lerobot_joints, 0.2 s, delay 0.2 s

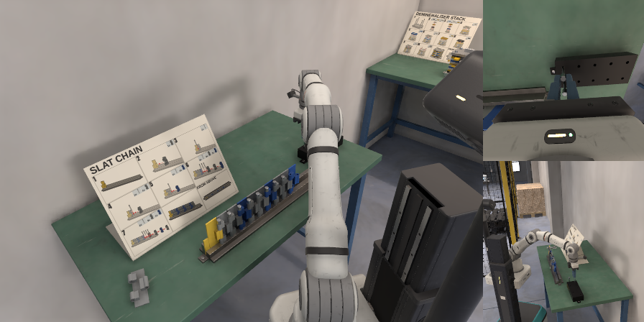R joints 109 46 55 0 79 -48, -160 -651 103, 0 0 -100, -87 -49 0, 11. Torso joints 382. Base. Camera 298 369 782, -15 -80 -58, -97 23 -6
{"j1.pos": 108.7, "j2.pos": 46.4, "j3.pos": 54.6, "j4.pos": 0.1, "j5.pos": 78.9, "j6.pos": -48.3, "grip.pos": 10, "t1.pos": 381.6, "forward.pos": 0.0, "left.pos": 0.0, "turn_left.pos": 0.0}

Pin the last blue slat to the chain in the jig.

{"j1.pos": 108.6, "j2.pos": 45.7, "j3.pos": 46.5, "j4.pos": 0.1, "j5.pos": 87.8, "j6.pos": -48.2, "grip.pos": 0, "t1.pos": 381.7, "forward.pos": 0.2, "left.pos": -0.1, "turn_left.pos": 0.0}
